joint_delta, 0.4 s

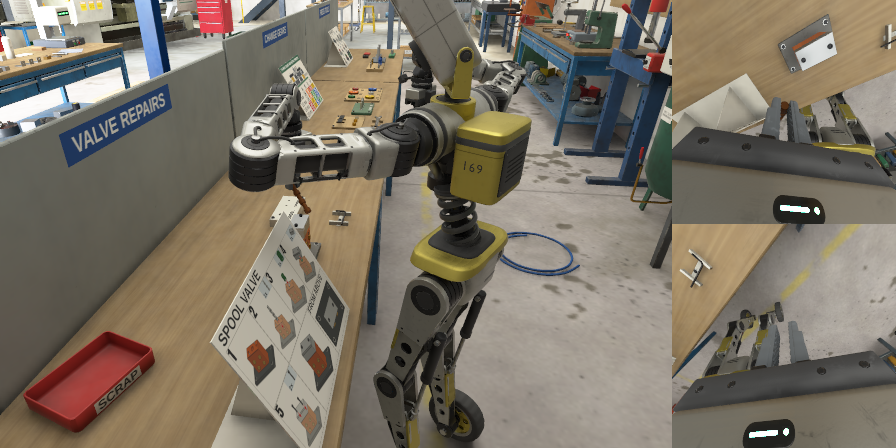R joints 103 82 -83 130 -76 103 -130, 305 -311 289, 0 1 -100, 0 -100 -1, 14. L joints 102 70 -87 129 104 -100 52, 316 260 274, -4 0 -100, -15 -99 0, 11. Torso joints 478. Base. Camera -450 998 742, 57 -67 -48, -77 -64 -1

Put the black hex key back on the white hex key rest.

L433608480400408458066489 B500500500
